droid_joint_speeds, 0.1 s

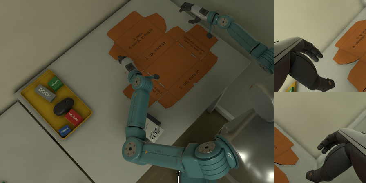R joints 55 10 -23 45 66 -21 -45, 761 -162 883, 55 23 -80, 74 31 60, 60, tips 15 9 124, 21 85 125, 4 85 125. L joints 49 39 -51 92 9 -51 56, 649 249 878, 38 1 -92, -92 -3 -38, 61, tips 15 -9 124, 21 -85 125, 4 -85 125. Torso joints 294. Base. Camera 11 535 2180, 36 -19 -92, -49 -87 -1

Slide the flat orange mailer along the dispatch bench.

[-0.05, 0.05, -0.01, 0.21, -0.20, -0.01, 0.23, 0.37, 0.000, 0.000, 0.000, 0.000, 0.000, 0.000, 0.000, 0.000, 0.000, -0.26, -0.18, 0.47, 0.08, -0.06, -0.06, -0.36, 0.37, 0.000, 0.000, 0.000, 0.000, 0.000, 0.000, 0.000, 0.000, 0.000, -0.089, 0.000, 0.000, 0.00]
